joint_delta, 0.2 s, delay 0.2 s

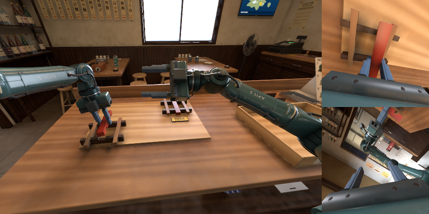R joints 72 54 -58 109 -40 32 -95, 475 -57 288, 22 98 0, -70 15 -70, 70. L joints 110 18 -119 59 -50 80 -149, 572 115 90, -9 -18 -98, -3 -98 18, 25. Torso joints 263. Base. Head -13 31. Camera 117 -20 415, 84 -19 -52, -22 -97 0

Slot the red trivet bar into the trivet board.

R500508500502512503491500 L502479457532422455515475 B500500500 E500500
